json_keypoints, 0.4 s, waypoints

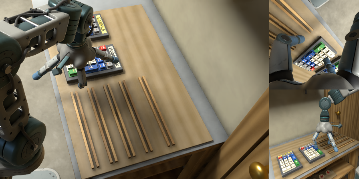R 365 275 91, -3 14 -99, -23 96 14, 87, tips 0 -49 158, 124 0 138, 0 57 158, -124 0 138. Camera 406 -336 865, 14 56 -82, 99 -10 10
{"arm": {"points": [368.6, 258.9, 209.8, 377.4, 224.0, 83.4, 352.6, 326.7, 98.5], "thumb": [0.0, -48.9, 157.9], "index": [124.0, 0.0, 138.2], "middle": [0.0, 56.9, 158.3], "ring": [-124.1, 0.0, 138.1]}}

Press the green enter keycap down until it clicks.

{"arm": {"points": [378.4, 206.3, 274.6, 386.1, 175.8, 148.3, 363.0, 272.4, 163.6], "thumb": [0.0, -49.4, 157.9], "index": [123.2, 0.0, 138.5], "middle": [0.0, 49.9, 157.1], "ring": [-124.3, 0.0, 137.7]}}
